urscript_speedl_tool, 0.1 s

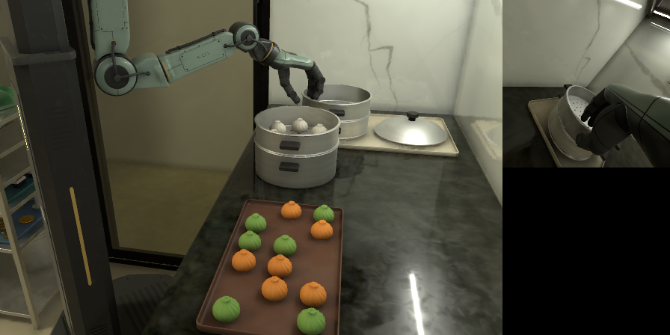R 152 406 1316, 29 95 9, 91 -30 28, 26, tips 19 34 149, 27 79 150, 5 79 150, -16 80 146. Base. Camera 1336, 0 44 90, 100 0 0

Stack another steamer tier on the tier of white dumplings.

speedl(in_tool([0.002, -0.016, 0.058, 0.00, 0.00, 0.00]), a=5)
rq_move(199)
set_thumb([0.000, 0.000, 0.000])
set_index([0.000, 0.000, 0.000])
set_middle([0.000, 0.000, 0.000])
set_ring([0.000, 0.000, 0.000])
set_base([0.000, 0.000, 0.00])
